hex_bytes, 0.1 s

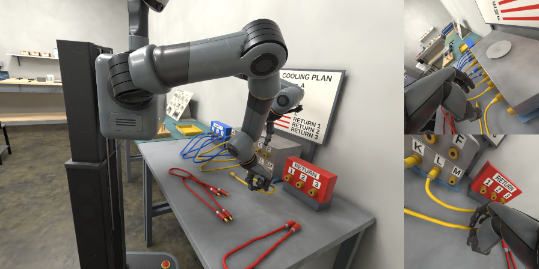R 246 424 666, 0 100 0, 99 0 15, 0, tips 18 42 106, 25 59 109, 6 45 63, -14 43 56. L 274 261 812, 0 100 -1, 50 -1 -87, 48, tips 17 -14 124, 26 -79 124, 6 -79 125, -13 -40 66. Base. Camera 1279, 2 30 95, 100 -8 0

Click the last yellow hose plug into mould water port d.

7F88128008067F57F9FFF8008008008008008008008008008008008008008008008008008007FA800800800800800800800800800800800800800800800
